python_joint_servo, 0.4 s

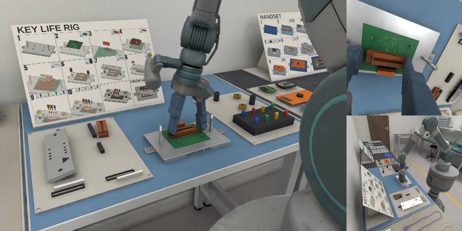R joints -6 40 110 23 36 -34, 524 114 34, -8 22 -97, -35 91 24, 79. Torso joints 172. Base. Camera -105 198 396, 88 -11 -45, -12 -99 2
arm.servo_j([-0.113, 0.697, 1.916, 0.410, 0.621, -0.599])
arm.gripper.move(0.079)
torso.move(0.172)
base.move(0.000, 0.000, 0.000)

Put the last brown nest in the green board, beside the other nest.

arm.servo_j([-0.146, 0.677, 1.881, 0.366, 0.688, -0.618])
